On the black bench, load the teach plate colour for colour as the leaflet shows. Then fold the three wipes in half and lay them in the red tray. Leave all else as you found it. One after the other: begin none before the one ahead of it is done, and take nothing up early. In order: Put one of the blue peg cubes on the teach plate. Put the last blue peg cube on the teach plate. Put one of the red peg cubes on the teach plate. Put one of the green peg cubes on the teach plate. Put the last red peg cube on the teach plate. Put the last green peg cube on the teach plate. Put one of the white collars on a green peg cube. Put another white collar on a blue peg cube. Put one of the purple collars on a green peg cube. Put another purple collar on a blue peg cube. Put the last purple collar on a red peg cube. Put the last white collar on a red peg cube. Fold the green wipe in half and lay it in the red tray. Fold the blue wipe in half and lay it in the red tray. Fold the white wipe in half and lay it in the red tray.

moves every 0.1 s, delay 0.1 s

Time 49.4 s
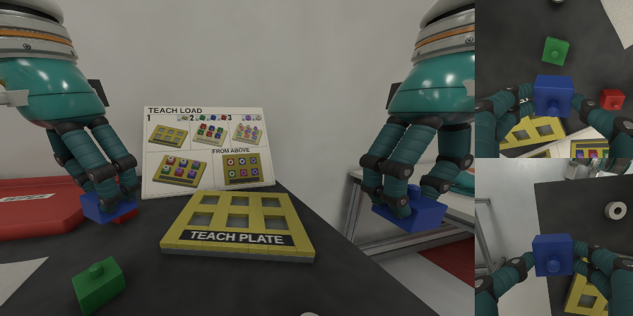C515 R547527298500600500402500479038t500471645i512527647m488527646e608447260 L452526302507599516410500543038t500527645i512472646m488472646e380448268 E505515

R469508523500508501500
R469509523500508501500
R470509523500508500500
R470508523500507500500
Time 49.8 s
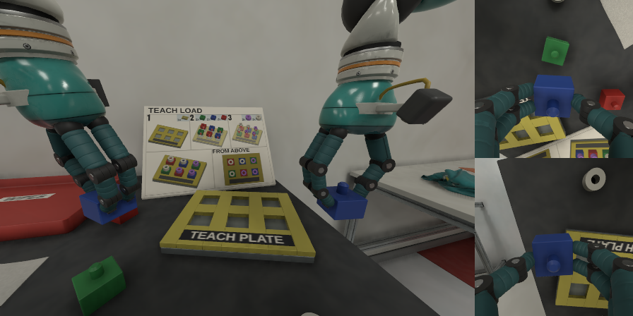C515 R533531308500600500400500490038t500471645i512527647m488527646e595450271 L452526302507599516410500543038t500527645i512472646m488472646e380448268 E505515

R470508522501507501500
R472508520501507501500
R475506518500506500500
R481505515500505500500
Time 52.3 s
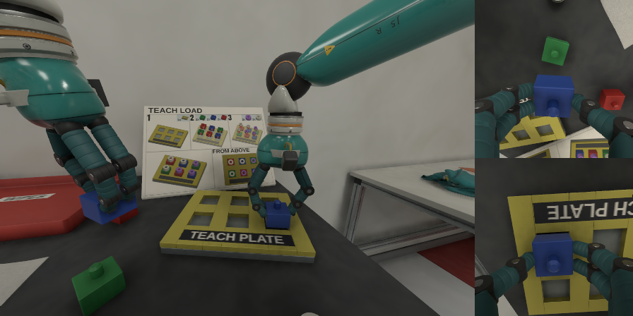C515 R517548323500600500400500505038t500472645i512527647m488527646e575463283 L452526302507599516410500543038t500527645i512472646m488472646e380448268 E505515

R500504500e498499500
R500504500
R500503500
R500505500
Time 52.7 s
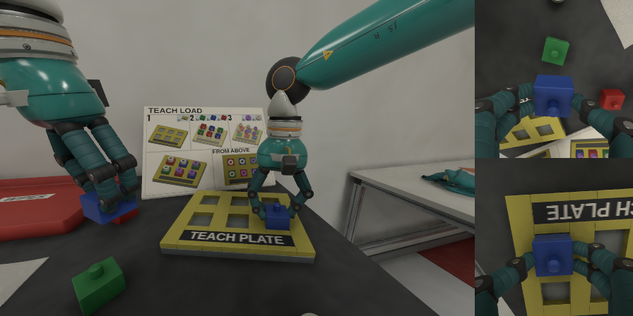C515 R517549323500600500400500505038t500472645i512527647m488527646e574463283 L452526302507599516410500543038t500527645i512472646m488472646e380448268 E505515

R500504500
R500502500
hold
hold
R500500500t500516496i500488498m500489498
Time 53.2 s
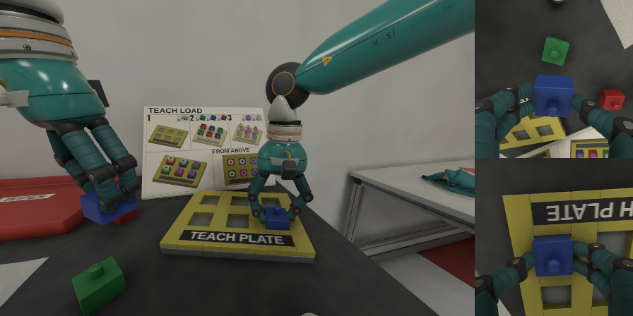C515 R517551323500600500400500505038t500472645i512527647m488527646e574464284 L452526302507599516410500543038t500527645i512472646m488472646e380448268 E505515

Rt500505499i500496500m500496500
Rt500499500i500501500m500501500
Rt500498500i500502500m500502500
Rt500497500i500503500m500503500
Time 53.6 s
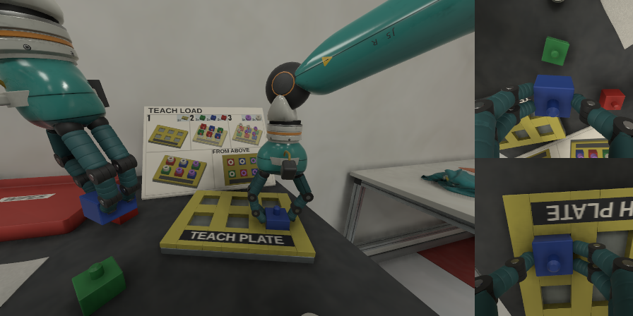C515 R517551323500600500400500505042t500469645i512529647m488529647e574464284 L452526302507599516410500543038t500527645i512472646m488472646e380448268 E505515

Rt500496500i500504500m500504500
Rt500494500i500507500m500506500
hold
hold
hold
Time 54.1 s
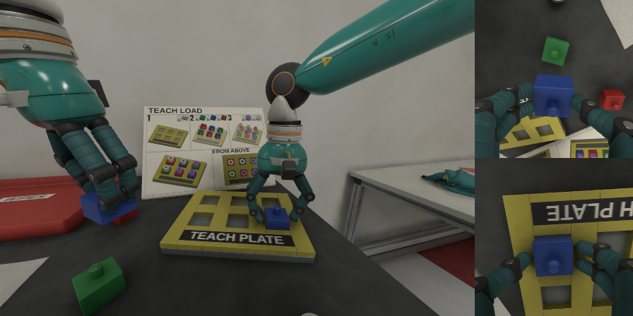C515 R517551323500600500400500505053t500464645i512535647m488534647e574464284 L452526302507599516410500543038t500527645i512472646m488472646e380448268 E505515

hold
hold
R500493500 L506501505500499500500
R500485500 L513502512500497500500
R500476500 L520503519500495500500
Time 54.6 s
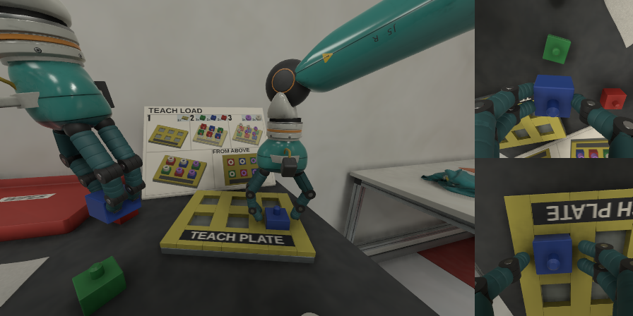C515 R517550323500600500400500505055t500463645i512536647m488535647e574463284 L453526303507599516409500542038t500527645i512472646m488472646e381448270 E505515

R501471499 L524503523500494500500
R505469496 L527503525500494500500
R510472492500499500500 L528504525501494500500
R517480487500496500500 L528504525501494500500
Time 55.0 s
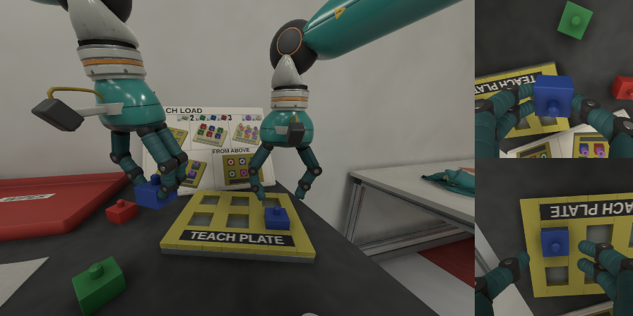C515 R518537322500600500400500505055t500463645i512536647m488535647e576457282 L464528314506599516406500533038t500527645i512472646m488472646e392450279 E505515

R522488482500493500500 L527503525501494500500
R524492480500493500500 L527503525501494500500e532503516
R525494480500494500500 L527504525500494500500e533503515
R525495480499494500500 L527504525500494500500
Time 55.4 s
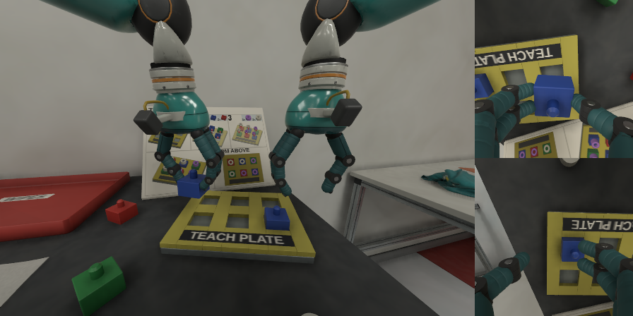C515 R528531314500600501400500496055t500463645i512536647m488535647e587451276 L476530325504599516403500524038t500527645i512472646m488472646e406452288 E505515

R525496480499493500500 L527504525501494500500
R525494480500494500500 L528503526501494500500
R525494480500494500500 L527504525501494500500
R525495480500494500500 L526507524501494500500
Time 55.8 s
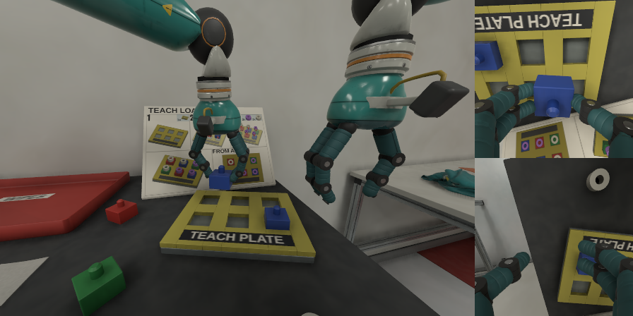C515 R539529306500600500401500487055t500463645i512536647m488535647e599449268 L488532336502599516401500515038t500527645i512472646m488472646e421455293 E505515

R525496480500494500500e521494478 L524511522501494499500
R523496482499494499500 L517518515501496499500
R520495484499495499500 L508524508
R515497487500496500500 L502522503
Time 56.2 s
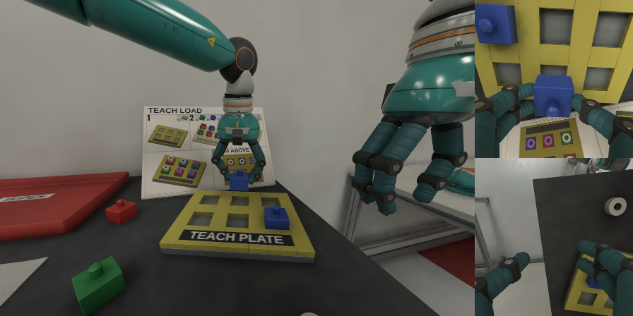C515 R549527297500600500403500477055t500463645i512536647m488535647e609447259 L497538344501599517400500508038t500527645i512472646m488472646e434462296 E505515

R511498491500497500500 L500516500
R506499495 L500508500
L500503500
hold
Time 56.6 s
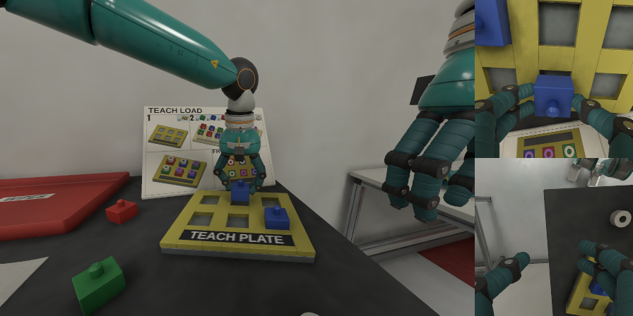C515 R553526294500600500403500474055t500463645i512536647m488535647e613447253 L497544344502598517400500508038t500527645i512472646m488472646e436466297 E505515

hold
L499502499
L498504499
L499505499
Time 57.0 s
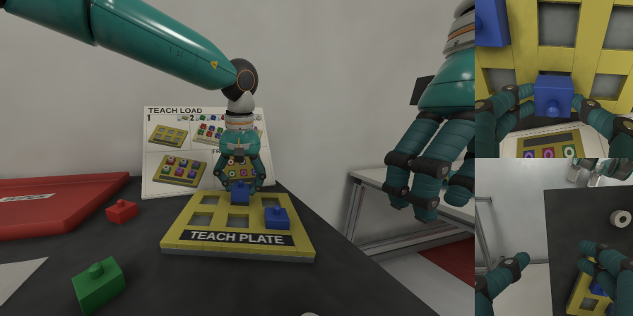C515 R553526294500600500403500474055t500463645i512536647m488535647e613447253 L497545344502598517400500508038t500527645i512472646m488472646e435466297 E505515

L500504500
L500504500
L500503500
L500503500
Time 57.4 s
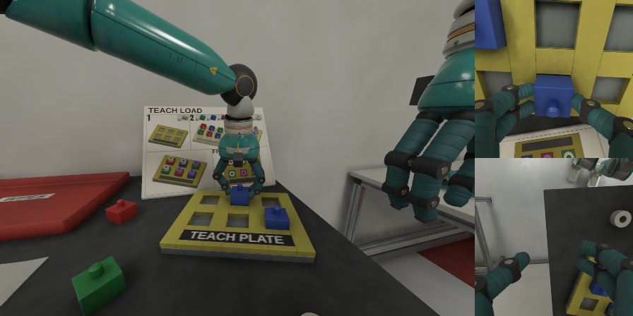C515 R553526294500600500403500474055t500463645i512536647m488535647e613447253 L497547344502598517400500508038t500527645i512472646m488472646e435467297 E505515

L500504500
L500504500
L500503500
L500503500
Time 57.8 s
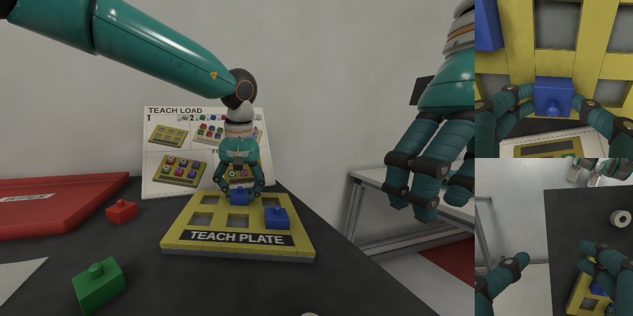C515 R553526294500600500403500474055t500463645i512536647m488535647e613447253 L497548344501598517400500508038t500527645i512472646m488472646e436468297 E505515

L500503500
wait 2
Lt500490497i500508498m500508498
Lt500500501i500501500m500501500
Lt500501500i500499500m500499500
L500501500t500502500i500497500m500497500
Lt500503499i500496500m500496500
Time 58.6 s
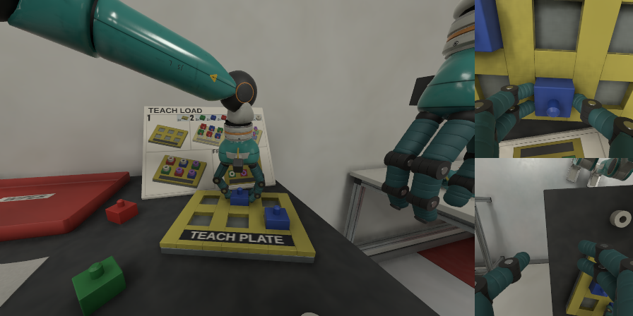C515 R553526294500600500403500474055t500463645i512536647m488535647e613447253 L497549344502598517400500508041t500529646i512471647m488471647e436469297 E505515

Lt500507500i500493500m500493500
Li500495500m500495500
hold
hold
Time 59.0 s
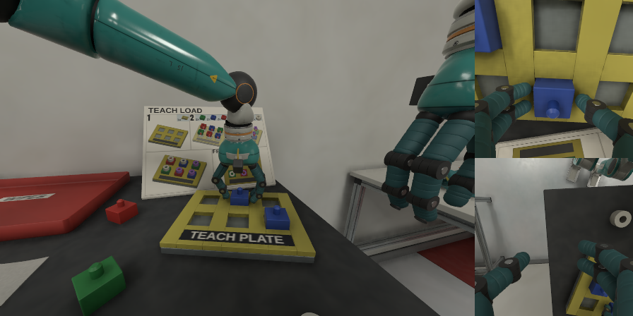C515 R553526294500600500403500474055t500463645i512536647m488535647e613447253 L497550344502598517400500508051t500534645i512466647m488466647e436469297 E505515

hold
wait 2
L500490500t500503500i500498500m500498500
L499480500
L495470499t500502500i500498500
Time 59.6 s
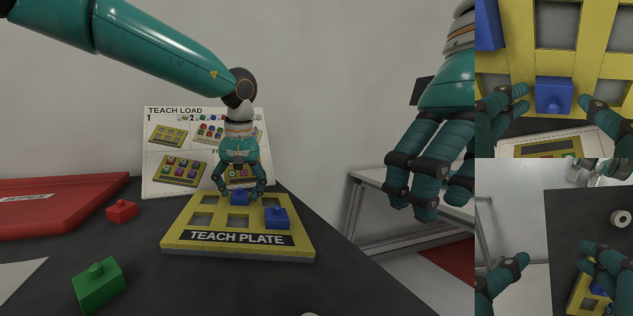C515 R553526294500600500403500474055t500463645i512536647m488535647e613447253 L497546344502598517400500508057t500538646i512464647m488464647e436468297 E505515

L488466498
L475475498498503501500
L463489496496505501500
L457498496496506501500
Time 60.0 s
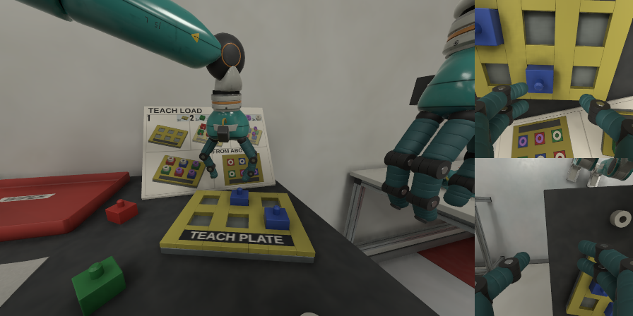C515 R553526294500600500403500474055t500463645i512536647m488535647e613447253 L489535343501599516401500511059t500539646i512462647m488463647e429460296 E505515

L455500496496505501500
L456501495496505501500
L457501495497505501500e468496489
L457501495497505501500e469496488
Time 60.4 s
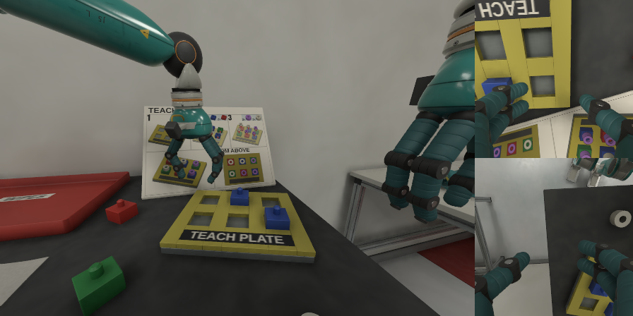C515 R553526294500600500403500474055t500463645i512536647m488535647e613447253 L472535341501599511402499518059t500539646i512462647m488463647e413459292 E505515

L456500496497505501500e470498487
L456501496496505501500e471500486
L456500496496505501500e473499485
L457501495496505501500
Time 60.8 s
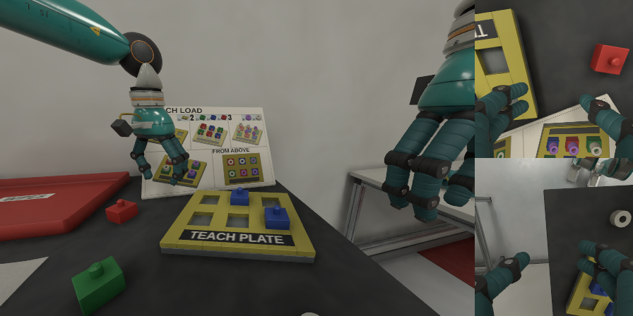C515 R553526294500600500403500474055t500463645i512536647m488535647e613447253 L452535339501600506403499526059t500539646i512462647m488463647e399458286 E505515

L457501496497506501500
L461503496497505501500
L467506497498504501500
L479511498
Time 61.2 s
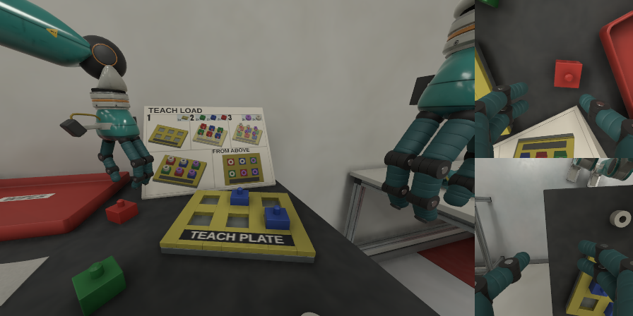C515 R553526294500600500403500474055t500463645i512536647m488535647e613447253 L432536336500600501406500534059t500539646i512462647m488463647e389459280 E505515

L492514499499501500500
L499510500
hold
L500500500
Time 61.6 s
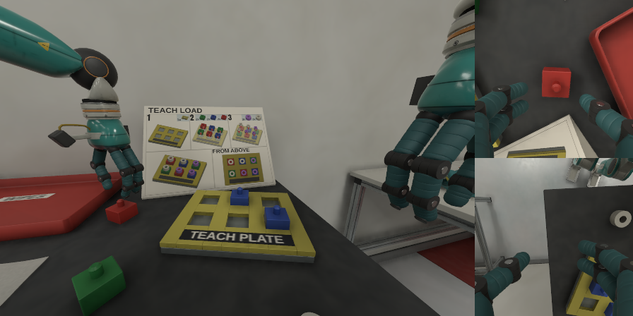C515 R553526294500600500403500474055t500463645i512536647m488535647e613447253 L428540336500600500407500536059t500539646i512462647m488463647e386461278 E505515

hold
L499501500t500499500i500501500m500501500
L498504500t500495500i500503500m500503500
L498509499t500499500i500501500m500501500
L497515498t500495500i500504500m500504500
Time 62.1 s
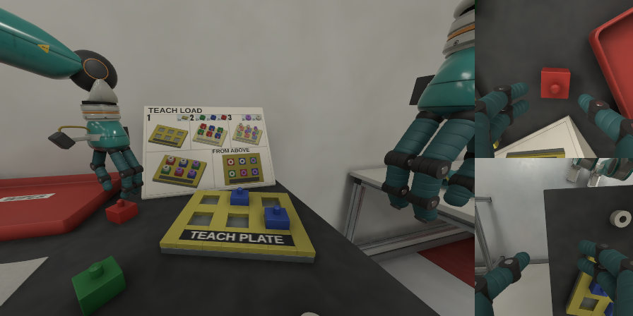C515 R553526294500600500403500474055t500463645i512536647m488535647e613447253 L428542336500600500407500536056t500536646i512464647m488464647e386461279 E505515

L497519499501500500500t500501500i500501500m500499500
L498519500i500499500m500499500
L500517500i500499500m500499500
L500513500
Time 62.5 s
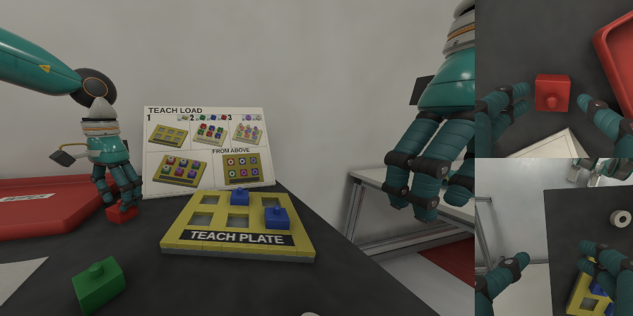C515 R553526294500600500403500474055t500463645i512536647m488535647e613447253 L427549336500600500407500536055t500536646i512465647m488464647e386465279 E505515

L500509500
L500504500
L500501500
hold
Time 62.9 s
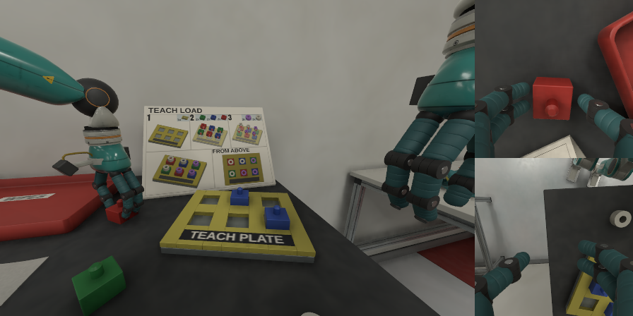C515 R553526294500600500403500474055t500463645i512536647m488535647e613447253 L427553336500600500407500536056t500537646i512464647m488464647e386467280 E505515

hold
Lt500495500i500505500m500505500
hold
Lt500495500i500505500m500505500
Lt500495500i500505500m500505500
Lt500495500i500505500m500505500
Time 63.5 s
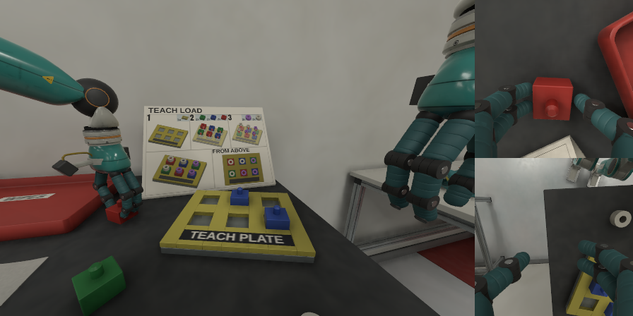C515 R553526294500600500403500474055t500463645i512536647m488535647e613447253 L427553336500600500407500536047t500533646i512468647m488468647e386467280 E505515

Lt500495500i500505500m500505500
Lt500497499i500502499m500502499
Lt500489497i500508498m500508498
Lt500482494i500513496m500513496
Lt500480493i500515496m500515496
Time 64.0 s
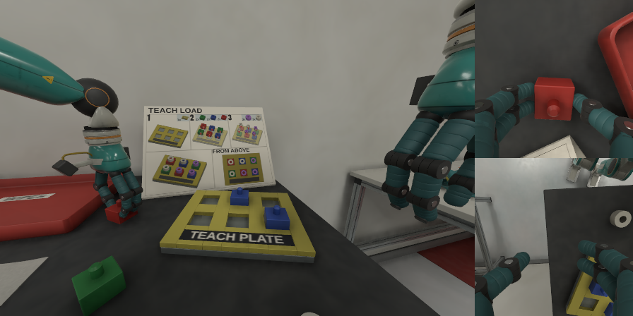C515 R553526294500600500403500474055t500463645i512536647m488535647e613447253 L427553336500600500407500536041t500529646i512471647m488471647e386467280 E505515

Li500516496m500516496
Lt500481494
hold
hold
L500492500
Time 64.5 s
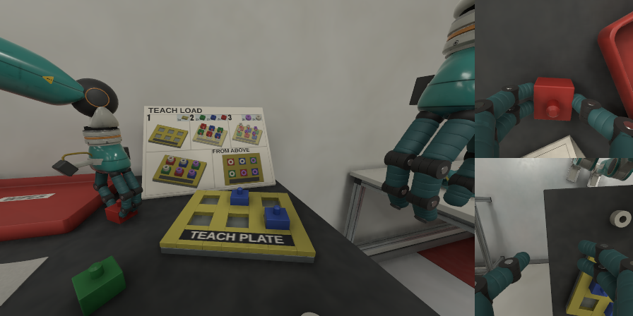C515 R553526294500600500403500474055t500463645i512536647m488535647e613446253 L427553336500600500407500536039t500527645i512472646m488472646e386467279 E505515

L500482500
L501471500
L503466500e500482497
L512468503500498500500e507483502
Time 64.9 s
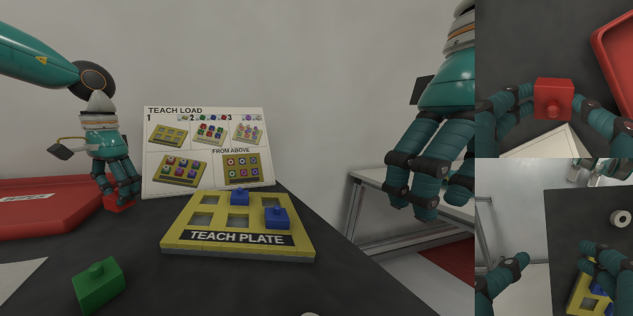C515 R553526294500600500403500474055t500463645i512536647m488535647e613446253 L427543336500600501407500536039t500527645i512472646m488472646e385464278 E505515

L523476505499496500500
L533486506499494500500
L537496507500494500500
L538500507500494500500
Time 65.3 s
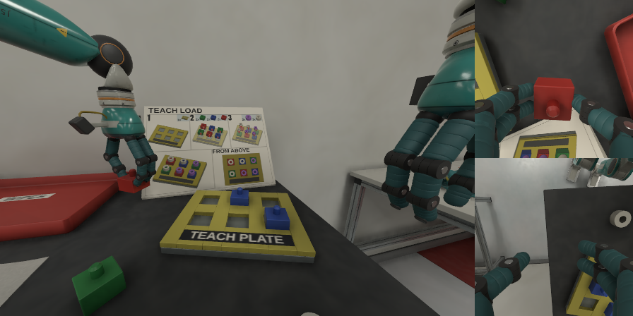C515 R553526294500600500403500474055t500463645i512536647m488535647e613446253 L438535338500600500404500529039t500527645i512472646m488472646e391458281 E505515

L538500507500494500500
L538499507500494500500
L538499508500494500500
L538500508500493500500
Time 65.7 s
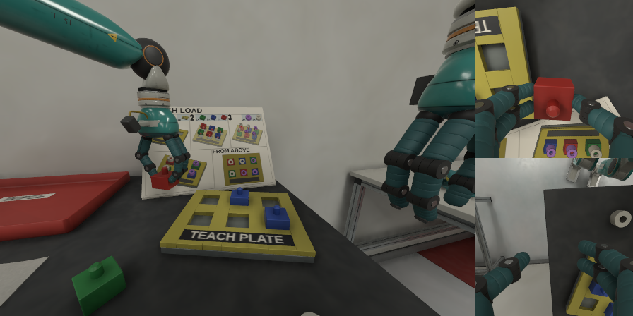C515 R553526294500600500403500474055t500463645i512536647m488535647e613446253 L455535341500600500402500520038t500527645i512472646m488472646e403460288 E505515

L538501507501493500500
L538501507501493500500
L535504507500493500500
L526513505
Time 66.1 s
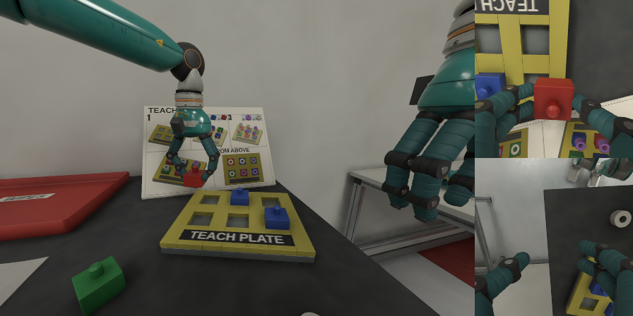C515 R553526294500600500403500474055t500463645i512536647m488535647e613446253 L470535344500600500401500511038t500527645i512472646m488472646e417461294 E505515

L516521503
L506521501501500499500
L501516500
L500508500
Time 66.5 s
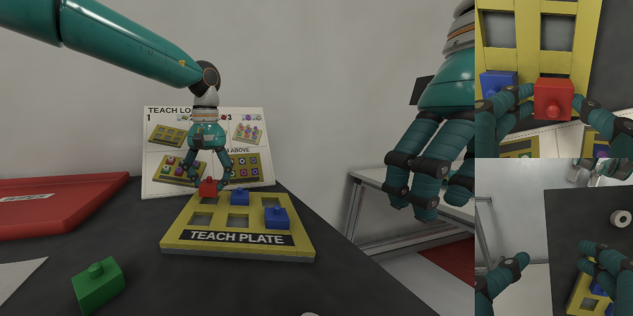C515 R553526294500600500403500474055t500463645i512536647m488535647e613447253 L478543346500600500400500507038t500527645i512472646m488472646e425467296 E505515

L500502500500500500500
hold
hold
L500502500
L500503500
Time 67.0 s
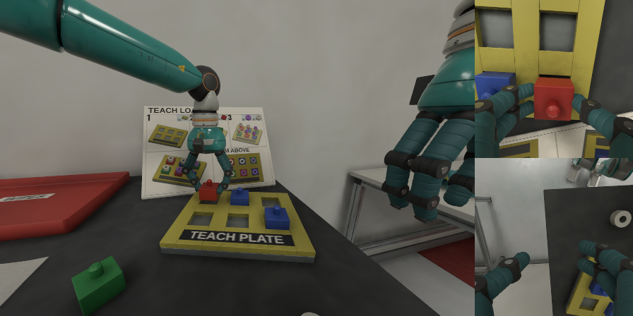C515 R553526294500600500403500474055t500463645i512536647m488535647e613446253 L478545346500600500400500507038t500527645i512472646m488472646e425468296 E505515

L500504500
L500504500
L500504500
L500503500
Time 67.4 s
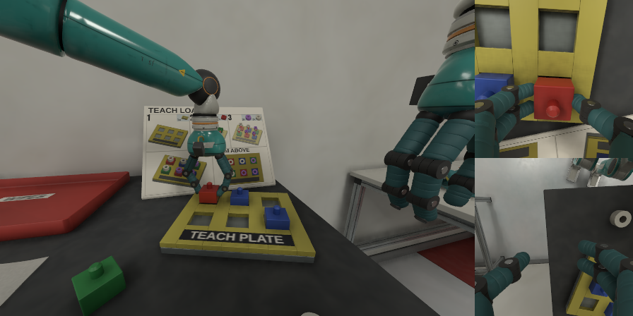C515 R553526294500600500403500474055t500463645i512536647m488535647e613446253 L478547346500600500400500507038t500527645i512472646m488472646e425469296 E505515

L500503500
L500504500
L500504500
L500504500
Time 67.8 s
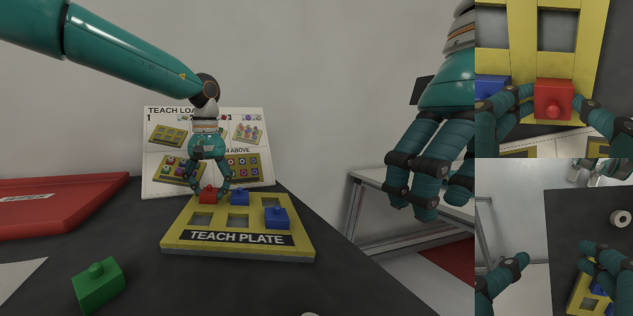C515 R553526294500600500403500474055t500463645i512536647m488535647e613446253 L478548346500600500400500507038t500527645i512472646m488472646e426470296 E505515

L500503500
L500502500
L500501500
hold
hold
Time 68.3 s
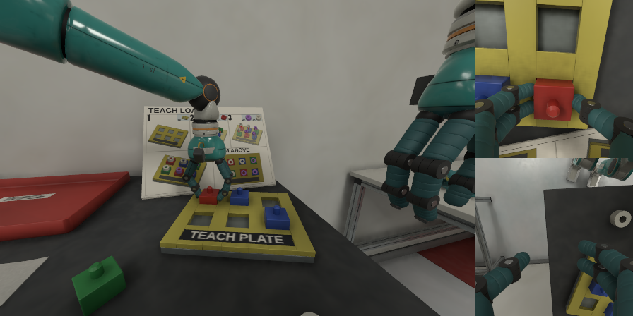C515 R553526294500600500403500474055t500463645i512536647m488535647e613447253 L478550346500600500400500507039t500528645i512472646m488472646e426471296 E505515

Lt500490497i500508498m500508498
Lt500500501i500501500m500501500
Lt500501500i500499500m500499500
Lt500502500i500497500m500497500
Lt500503499i500496500m500496500
Lt500507500i500493500m500493500
L500500500i500495500m500495500
hold
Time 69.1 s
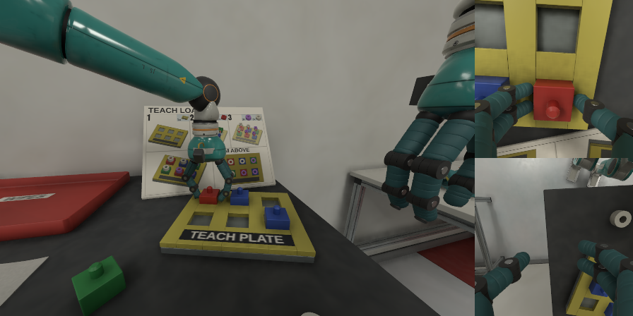C515 R553526294500600500403500474055t500463645i512536647m488535647e613447253 L478550346500600500400500507048t500533645i512467646m488467646e426471296 E505515

hold
hold
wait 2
L500490500t500503500i500498500m500498500
L500479499
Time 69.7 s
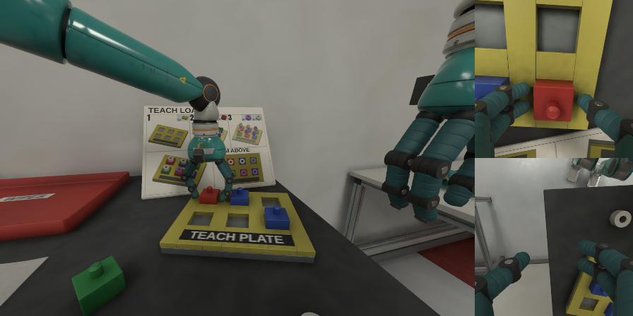C515 R553526294500600500403500474055t500463645i512536647m488535647e613446253 L478550346500600500400500507055t500537645i512464646m488464646e426471296 E505515

L497469495t500502500i500498500
L493466489500501500500
L488475479499506500500e478477492
L483490470499512500500
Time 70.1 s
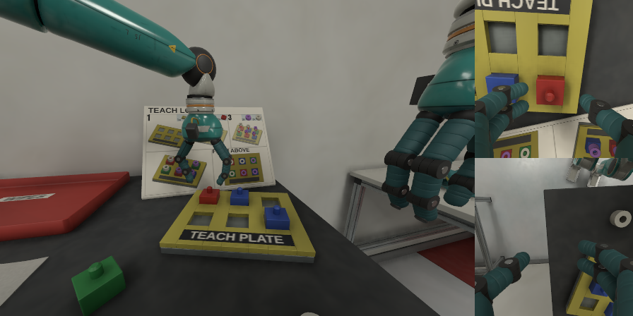C515 R553526294500600500403500474055t500463645i512536647m488535647e613447253 L476536342501600501400500509059t500539645i512463646m488463646e421463295 E505515

L479498465499513500500
L477500462499513500500
L477500460499513500500
L478501460500513500500
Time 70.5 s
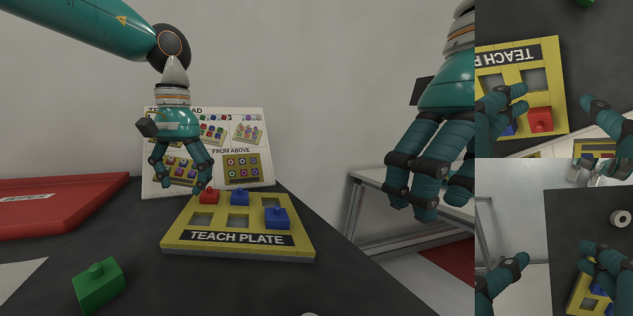C515 R553526294500600500403500474055t500463645i512536647m488535647e613447253 L466535326500600500404500529059t500539645i512463646m488463646e407457290 E505515

L478501461500513500500
L477500461499513500500
L477500461499513500500
L478501462499512501500
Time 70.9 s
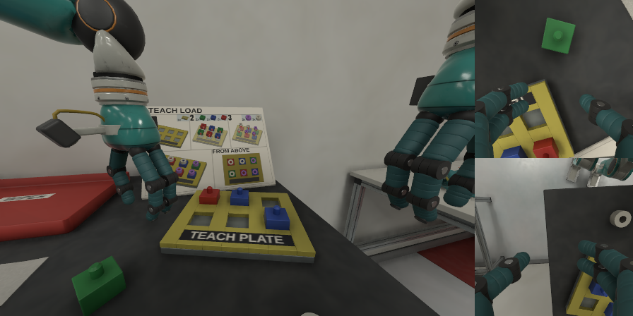C515 R553526294500600500403500474055t500463645i512536647m488535647e613447253 L457535309500600501412500547059t500539645i512463646m488463646e393455282 E505515

L481503467499511501500
L485506474499509500500
L491511485499505500500e492501493
L496514494
